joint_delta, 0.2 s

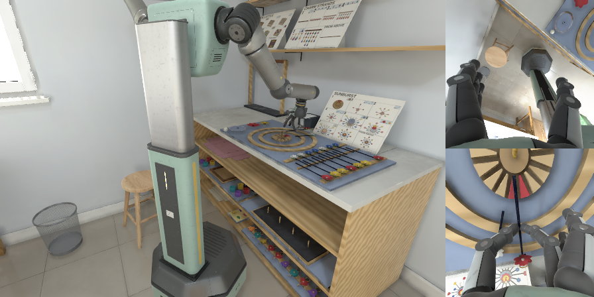R joints 35 14 13 49 -68 -79 -10, 616 -332 860, 4 10 -99, 51 85 11, 0, tips 0 -10 145, 23 78 145, 0 8 146, -23 80 145. L joints 162 52 -139 121 -84 39 -127, 411 330 1315, 0 0 -100, 0 -100 0, 126, tips 0 76 145, 23 -74 147, 0 -74 147, -23 -74 147. Torso joints 888. Base. Camera -792 -691 1308, 78 50 -38, 53 -85 -2

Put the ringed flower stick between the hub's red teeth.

R501502475492521521478499t500506498i500500500m500491496r500500500 L500500500501500500500500 B500500500
